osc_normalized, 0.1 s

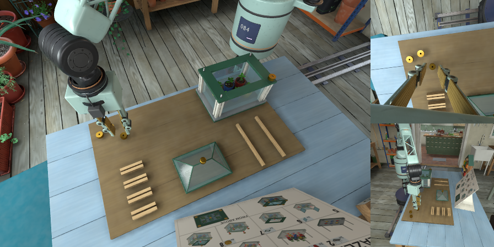R 1011 -10 77, 0 0 -100, -76 65 0, 42. Base. Camera 1099 393 680, -37 -34 -86, -66 75 -1

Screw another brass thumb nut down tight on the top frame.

[0.004, 0.004, -0.050, 0.000, 0.000, 0.000, 0.52, 0.000, 0.000, 0.000]
